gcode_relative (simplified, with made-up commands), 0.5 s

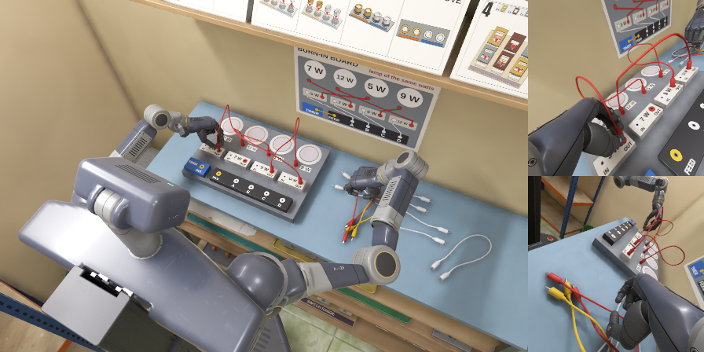R 559 -284 54, 0 1 -100, -10 100 1, 6, tips 17 32 107, 18 62 108, 6 43 74, -10 40 66, -21 39 60. L 525 229 95, -4 -32 -95, -92 38 -9, 5, tips 15 -37 124, 24 -58 125, 6 -56 126, -10 -43 56, -22 -42 51. Base. Camera -112 -419 1202, 44 33 -83, 47 -88 -9

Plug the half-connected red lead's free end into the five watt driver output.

T1 G91 G1 X0.0 Y0.0 Z0.0 A0.0 B0.0 C0.0 S6.3
T2 G91 G1 X-1.0 Y2.7 Z-8.8 A-3.6 B0.3 C0.0 S0.0
